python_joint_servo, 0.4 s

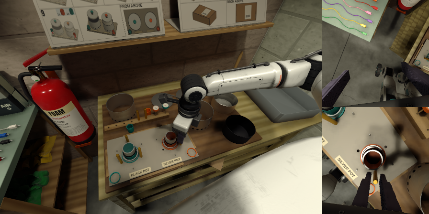R joints 82 60 -99 124 77 -79 31, 360 -237 839, 0 0 -100, 58 -82 0, 21. L joints 146 68 -112 106 -62 113 -115, 350 360 1158, 0 0 -100, 42 -91 0, 128. Torso joints 361. Base. Head -26 47. Camera 142 -35 1329, 61 -30 -73, -44 -90 0
right.servo_j([1.426, 1.040, -1.720, 2.166, 1.351, -1.384, 0.534])
right.gripper.move(0.021)
left.servo_j([2.540, 1.194, -1.951, 1.858, -1.077, 1.975, -2.004])
left.gripper.move(0.128)
torso.move(0.361)
base.move(0.000, 0.000, 0.000)
head.move(-0.455, 0.820)

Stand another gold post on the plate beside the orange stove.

right.servo_j([1.505, 1.046, -1.699, 2.186, 1.433, -1.436, 0.533])
left.servo_j([2.541, 1.193, -1.950, 1.856, -1.076, 1.976, -2.005])
